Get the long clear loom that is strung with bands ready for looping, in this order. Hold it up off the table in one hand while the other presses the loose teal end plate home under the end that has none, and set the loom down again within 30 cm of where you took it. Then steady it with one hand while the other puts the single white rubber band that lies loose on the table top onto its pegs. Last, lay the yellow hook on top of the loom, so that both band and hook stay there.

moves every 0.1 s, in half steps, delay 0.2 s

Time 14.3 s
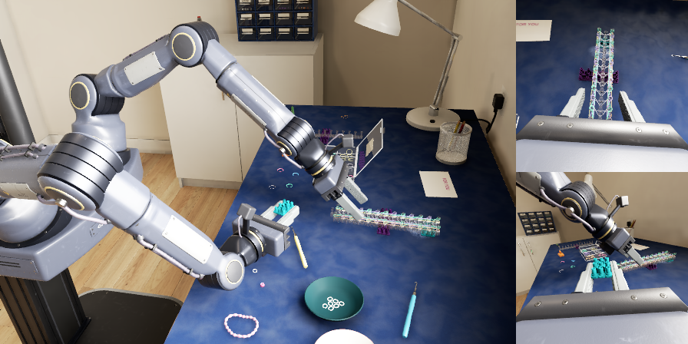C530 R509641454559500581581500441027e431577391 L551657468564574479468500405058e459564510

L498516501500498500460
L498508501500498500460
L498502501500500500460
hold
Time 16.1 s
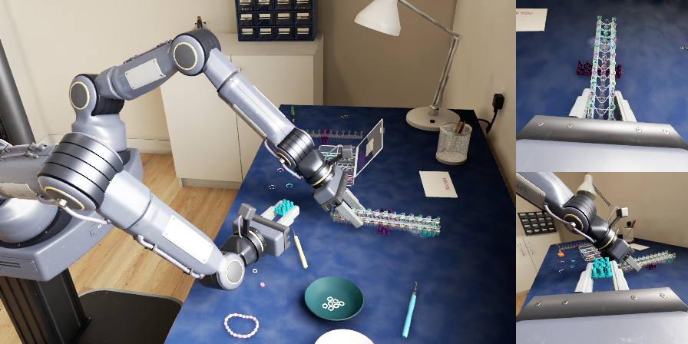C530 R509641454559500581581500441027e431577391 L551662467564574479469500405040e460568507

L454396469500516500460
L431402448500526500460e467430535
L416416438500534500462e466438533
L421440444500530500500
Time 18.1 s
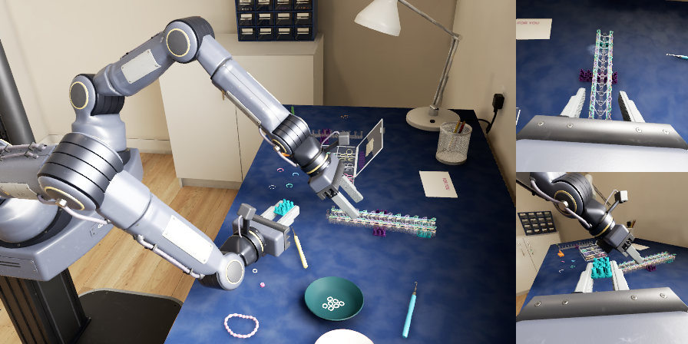C530 R509641454559500581581500441027e431577391 L549654467564575480470500405058e457561508

L497514499
L499530498500498500500
L497536499
L498528501
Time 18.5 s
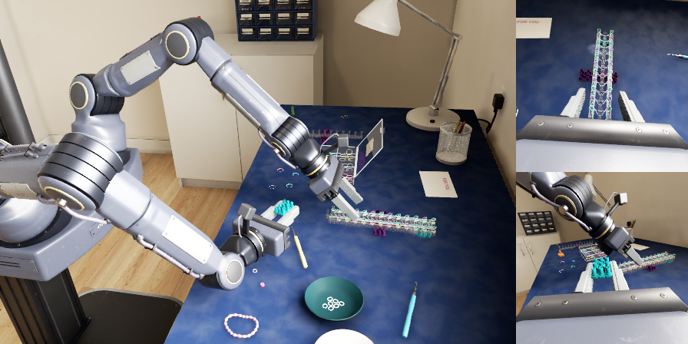C530 R509641454559500581581500441027e431577391 L549655466564574480470500405058e457561507

L497522502
L498516501500500500460
L498508501500500500460
L498502501500500500460
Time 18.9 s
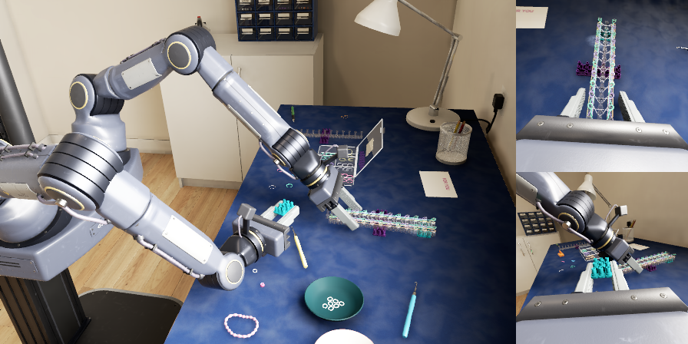C530 R509641454559500581581500441027e431577391 L549661466564574481471500404058e458566504

hold
hold
L498498501500500500460
L498498501500500500490
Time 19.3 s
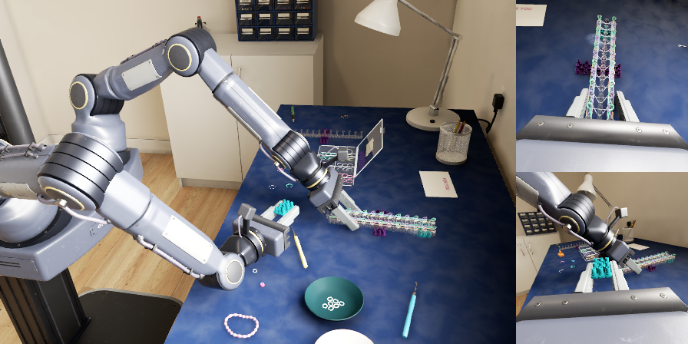C530 R509641454559500581581500441027e431577391 L549663466564574481471500404041e458567503

L498498501500500500490
L498498501500500500490
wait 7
L498492501
L498464501
L496430500
L482402489499508498500e481440534
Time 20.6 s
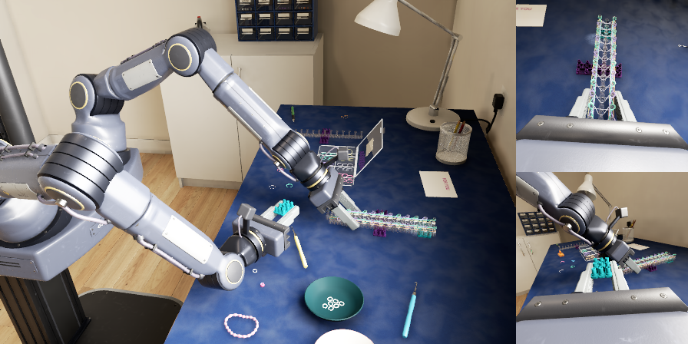C530 R509641454559500581581500441027e431577391 L549662466564575481471500404040e458566504

L462390474500518500500e474430543
L439398454500528500500e472432548
L423414443500534500500e473442550
L422436441500534500500e480460542
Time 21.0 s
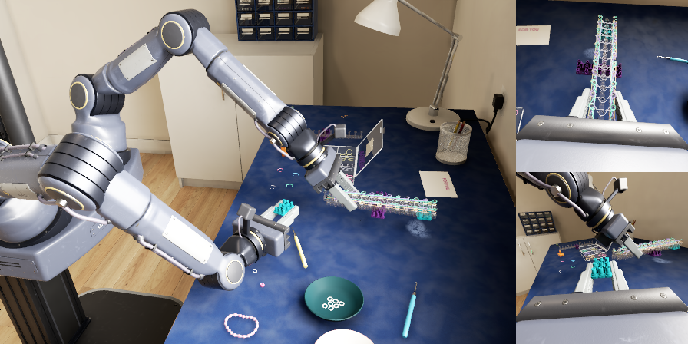C530 R509641454559500581581500441027e431577391 L545645464563574477466500406040e454555510

L430448446500530500500e484470532
L437468455500522500500e485478513
L446484462498514501500e483484494
L448498463e479486475
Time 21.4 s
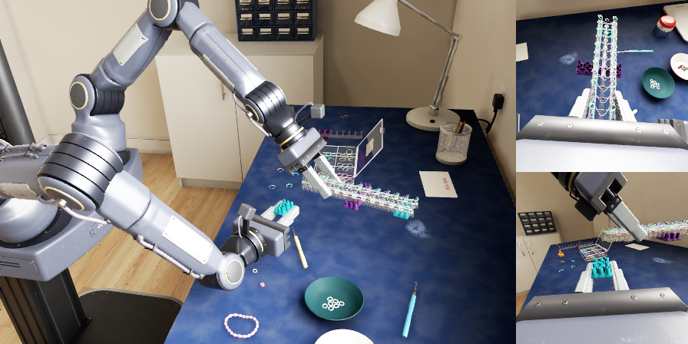C530 R509641454559500581581500441027e431577391 L532632453557574465447500415040e449545519

L450506466500502500500e476488463
L458512471
L470514480
L483518491
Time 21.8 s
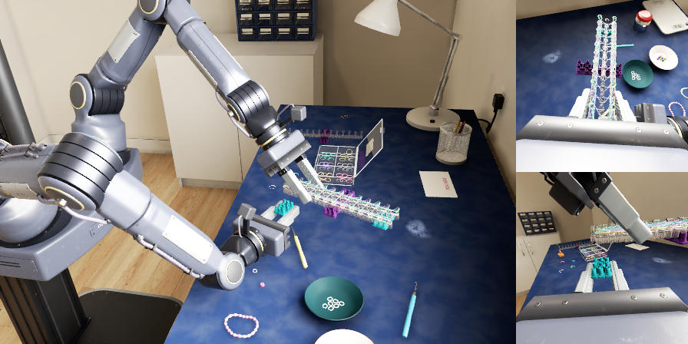C530 R509641454559500581581500441027e431577391 L520629444553575460440500420040e444541515

L492520498
L498514501
hold
L499498503499500498500
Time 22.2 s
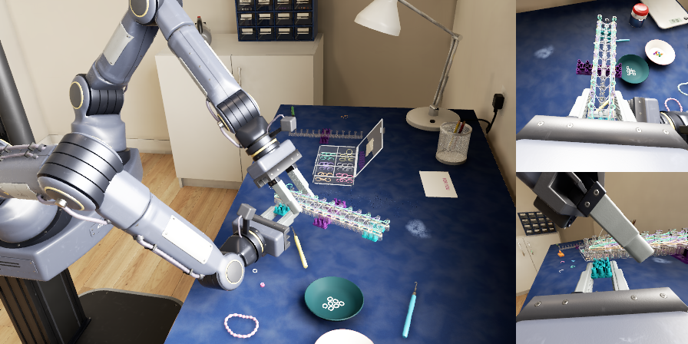C530 R509641454559500581581500441027e431577391 L516633442553575460440500420040e442541509

hold
hold
R499494498
R498488497
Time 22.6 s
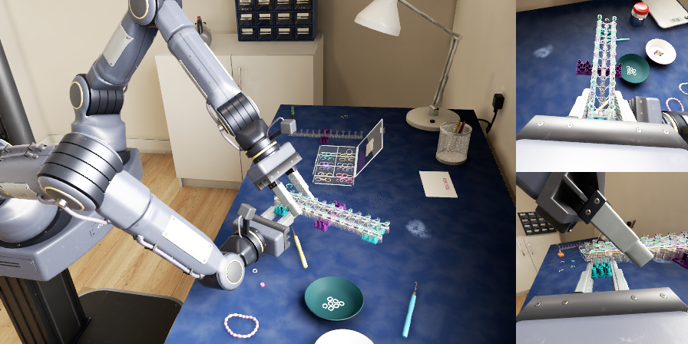C530 R509641454559500581581500441027e431577391 L516634442554574460440500420040e442541509

R498486497
R498490501
R499492503 L498498501
R500492504
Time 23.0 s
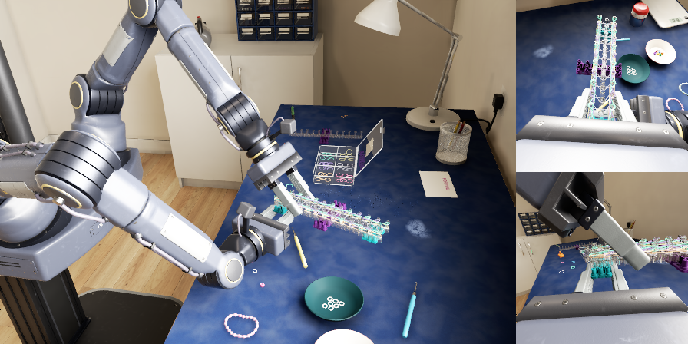C530 R509640453559500581581500441027e431576391 L516634442554574460440500420040e442541509

R500492504
R500492504
R500492504
R501492506
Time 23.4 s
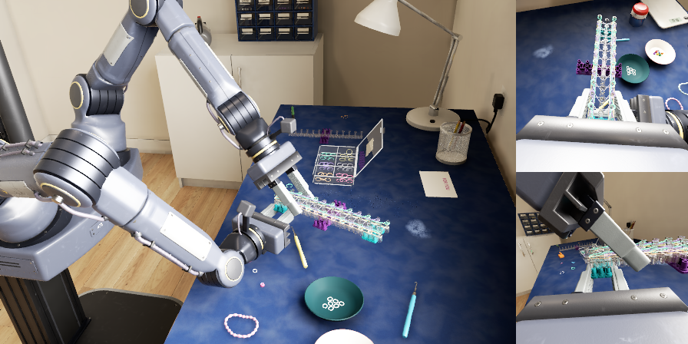C530 R509639453559500581581500441027e431575391 L516634442553575460440500420040e442541509

R501492506
R501492506
R500490504
R499486503
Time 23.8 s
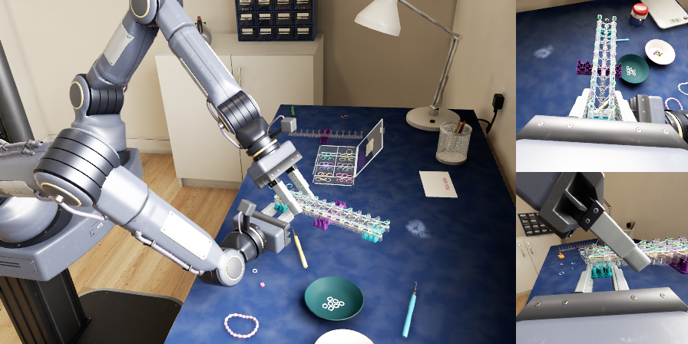C530 R509639454559500581581500441027e431575391 L516633442553575460440500420040e442541510

R498484501
R498482501
hold
hold
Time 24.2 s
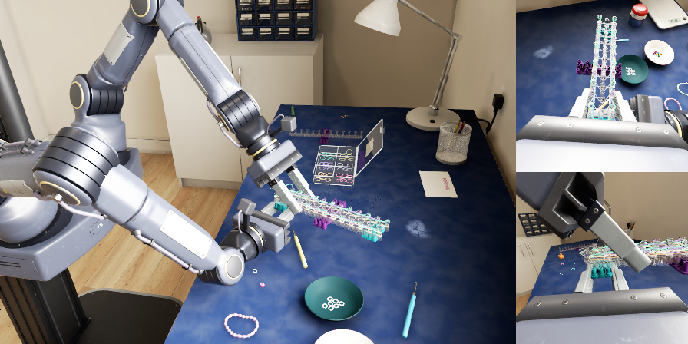C530 R509638454559500581581500441027e430574391 L516633442553575460440499420040e442541510

R500494504
R499500503
R499502503
R498502501
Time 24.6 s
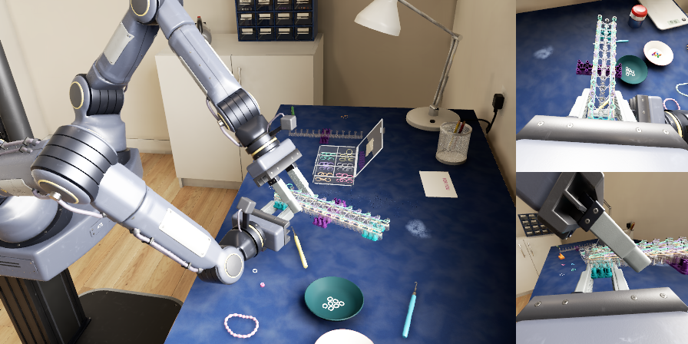C530 R509637454559500581581500441027e430574391 L516632442553575460440500420040e442540511

R498500501
R498500501
hold
hold
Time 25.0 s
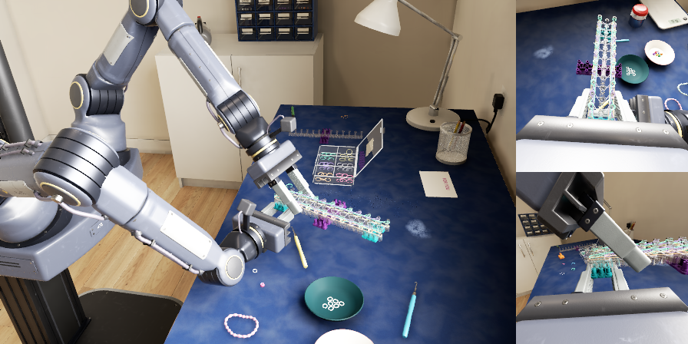C530 R509638454559500581581500441027e431575391 L516633442553575460440500420040e442541510

hold
R499498503
hold
R500498504
hold
R500498504
hold
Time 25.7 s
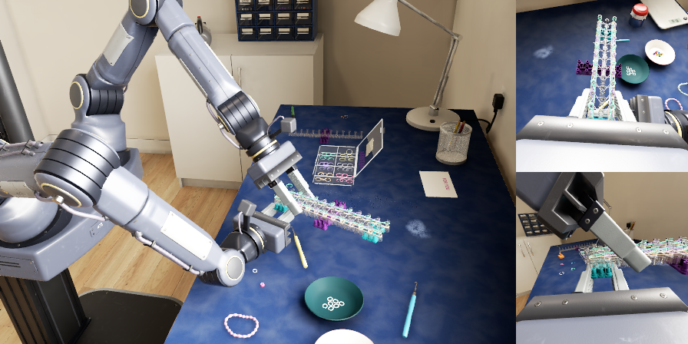C530 R509638454559499581581500441027e431575391 L516634442553575460440500420040e442541509

R499500503
R500500504
hold
hold
hold
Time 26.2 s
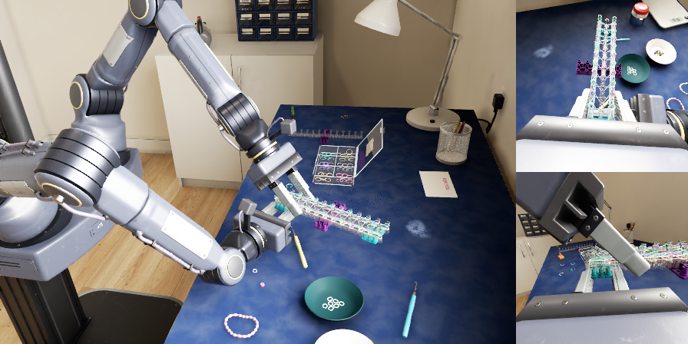C530 R510638454559499581581500441027e431575392 L516634442554574460440500420040e442541509

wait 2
R497500502
R496496500
R496492500
R498492501
R499498503
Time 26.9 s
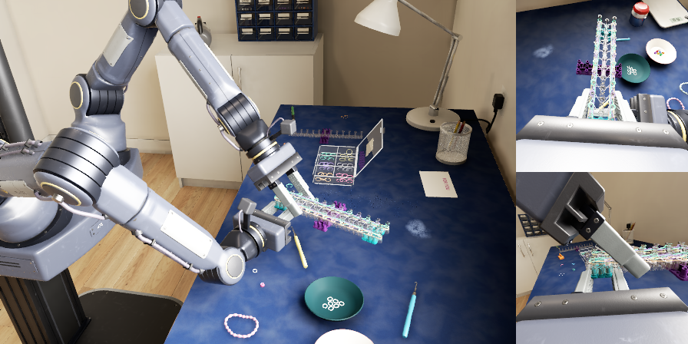C530 R509638454559500581581500441027e431575391 L516634442554574460440500420040e442541509

R499504503
R499508503
R498510501
hold
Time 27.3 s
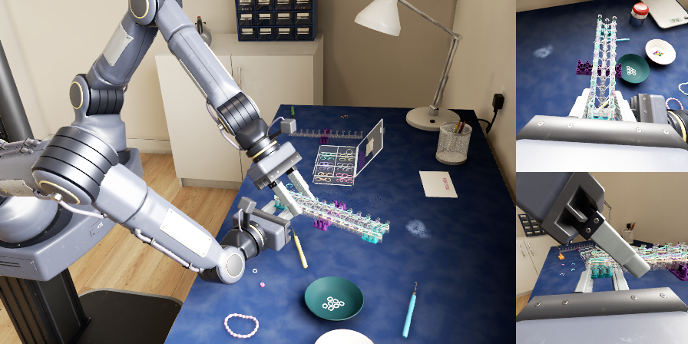C530 R509637454559500581581500441027e430574391 L516634442553574460440500420040e442541509

hold
hold
R498498501500500500500
hold
hold
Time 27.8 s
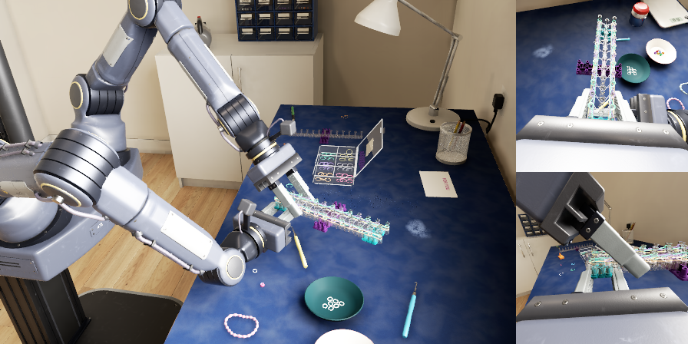C530 R509638454559499581581500441027e431575391 L516635442554574460440500420040e441541508

hold
R498498501
hold
hold
hold
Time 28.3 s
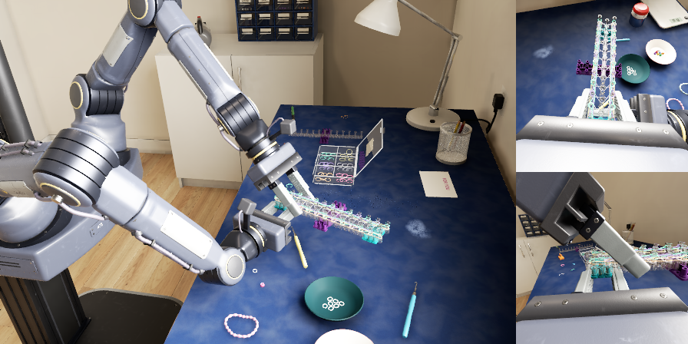C530 R509638454559499581581500441027e430575391 L516634442554574460440500420040e441541508

hold
R498500501500500500511
hold
hold
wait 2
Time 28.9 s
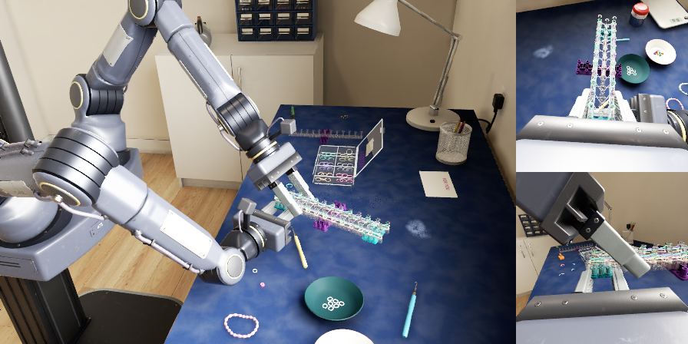C530 R509638454559499581581500441027e430575391 L516634442554574460440500420040e441541508

hold
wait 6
R490504490
R472514468498500501500
R462516450498504504500
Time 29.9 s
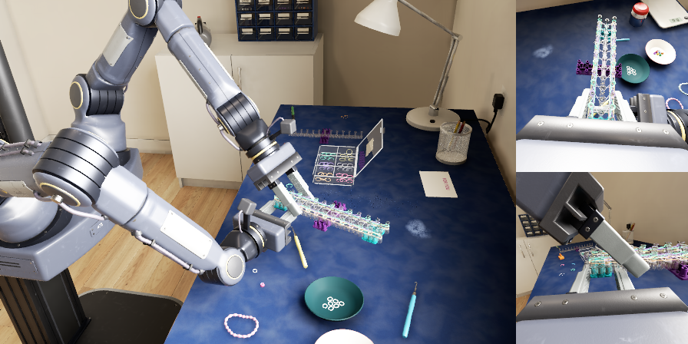C530 R509638454559499581581500441038e430575391 L516634442554574460440500420040e442541509

R466508446495512507500
R478502457493516508520 L510504510500496500500
R489500474495516507500 L531518526500490500500
R497500488497512506500 L556534544499482498500
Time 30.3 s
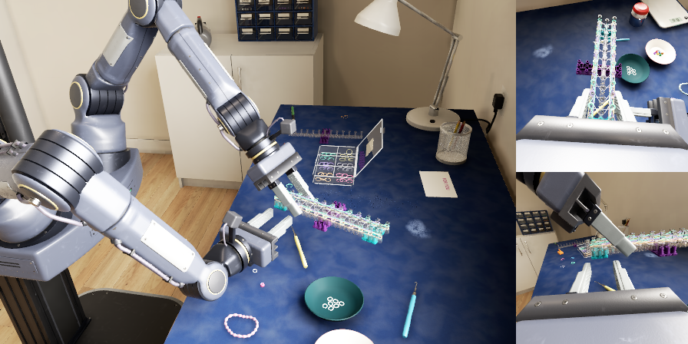C530 R503640444563503577577501437038e426573387 L516634442554574460440500420040e442541509

R502500492495512507500 L572544557499474498500
R504498491495514507500 L582550566499470498500
R503500494493516508500 L587552570500470500500
R505500493494518510500 L579548565500472500500
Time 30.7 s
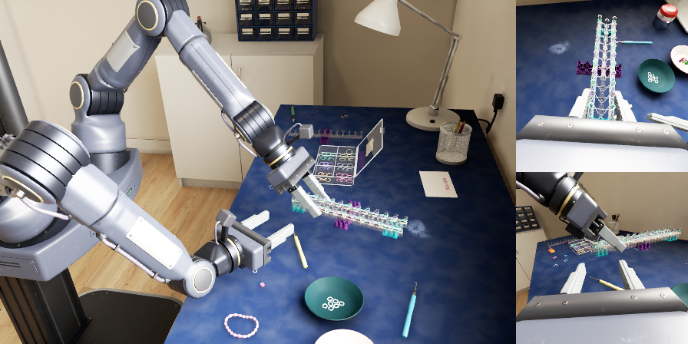C530 R503641440570509571571503429058e423569385 L528642450559574468452500412040e445546506

R505498493494518510500 L568542558499476498500
R502500492494518510500 L549538541499482498500
R502500492493518508500 L535540528499488498500
R505500493493518508500 L519540517500492500500
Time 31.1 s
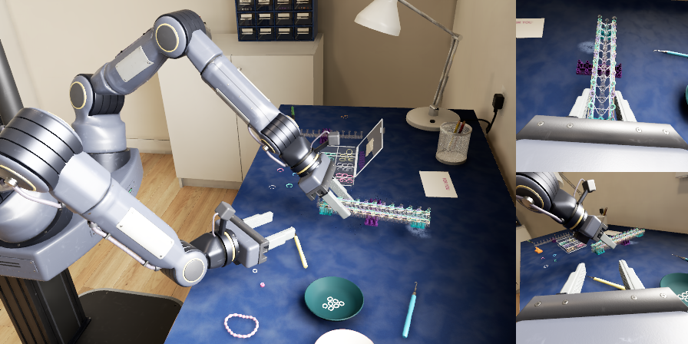C530 R504641438577517561561505421058e421565386 L544652463563574479469500405040e453557505

R504498491494518510500 L508538509
R504500491494518510500 L501528502
R504500491493520511500 L498520501
R505500493493520511500 L498512501501500497515
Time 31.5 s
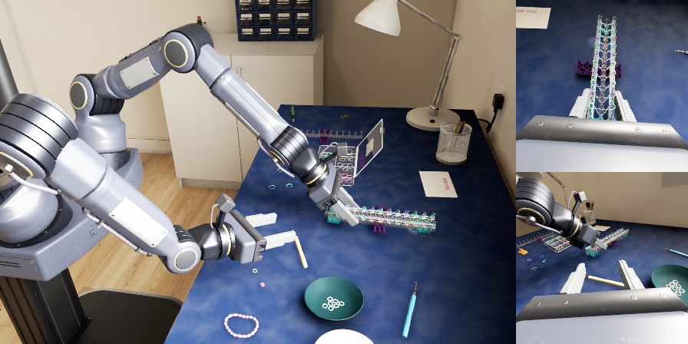C530 R505641436583525550550505414058e420560388 L548660466564575482474500403040e457564503

R505500493494520510500
R506502494494520510500 L497500499500500500500
R507500496494520510500
R507500500493518508500
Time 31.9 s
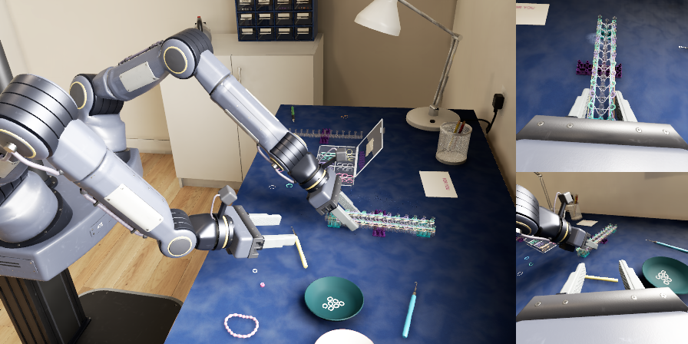C530 R506642434587533537537505407058e420555392 L548663466565574483474500403049e456566500

R506500499495516507500
R505500501497512506500
R504500500497512506500
R505500504496510505500 L498480501
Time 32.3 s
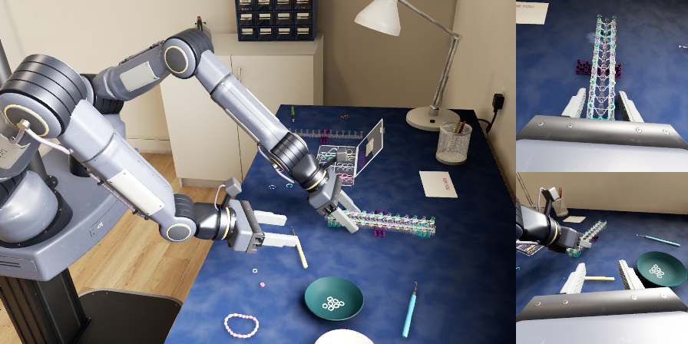C530 R508642434588539526527503404058e422551400 L548663465564574483474500403055e457567501

R505500504498510504500 L499450503
R503500505498508504500e509492532 L486432515500502500500
R502500503498508504500e512486549 L463432535501506502500
R503500505498506504500e513482566 L439452558502512503500
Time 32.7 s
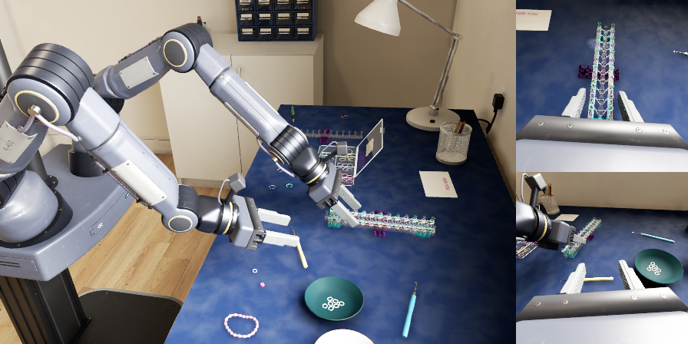C530 R509642434589543518519503402058e423549405 L548656466565574482474500404055e456564503

R503500505499506503500e514484577 L423478574501516506500
R503508510499508505500e518488612 L420502578502516508500
R510508513500512507500e520494666 L431506568503514505500
R514504517498514508500e513508703 L437506559502512503500
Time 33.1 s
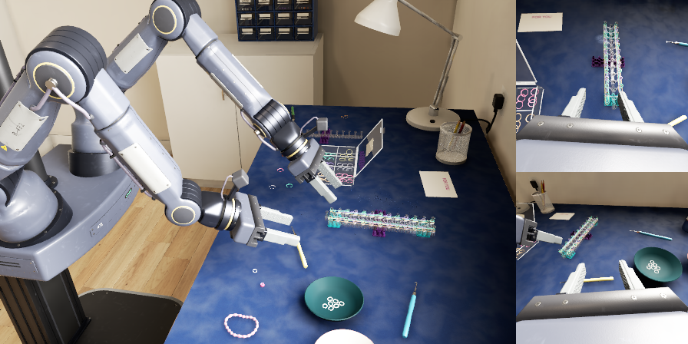C530 R510643435588545514514502401058e426545417 L535649478561576478466500406055e451549513

R522498526497516506500e497534719 L437506559502512503472
R536504551498522508500e482570732 L427506570501514506500
R553508576498526508500e469590710 L419506579502514508500
R561512594499528510500e466590658 L417506580504516507500e481474583
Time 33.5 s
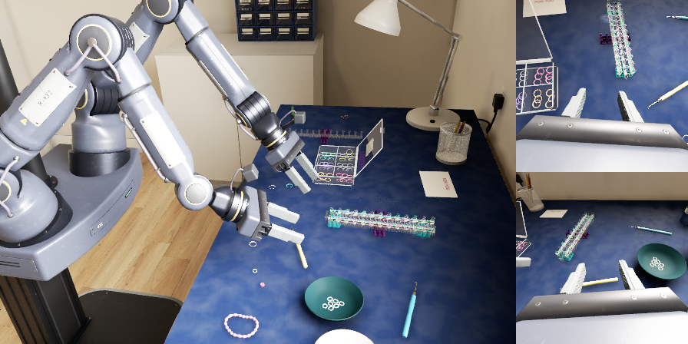C530 R514644439586551505505501400058e428547453 L523650491556578474457501410055e446541521

R563516597500528512500e476576602 L422510573503516505500e482482577
R561520598500528512500e491560556 L434516561502512503500e490492559
R553522585499526510500 L451524542502508503500e501502530
R539526563500518507500 L470538524e518516494
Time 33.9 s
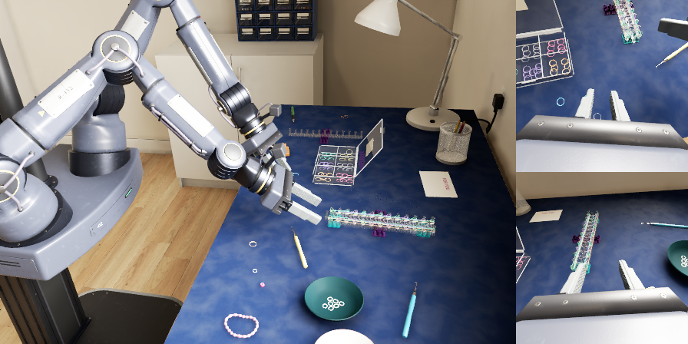C530 R525647456582556491488501401058e422563486 L508651505551581470449500414027e442536536

R522526534500512504500 L487540510501502502500e527524475
R508518514e512518497 L496526500e520518479
Re507506496 L497508499e509508492
Le503502501
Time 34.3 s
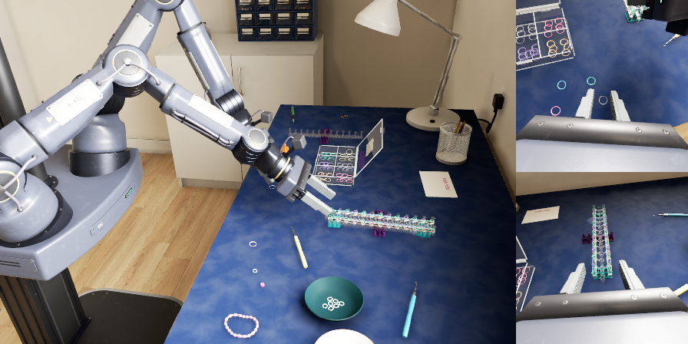C530 R534652469577560479475499403058e424571489 L502658511548582469445500416027e444538537

hold
L499498498
hold
hold
R498498497 L498498497
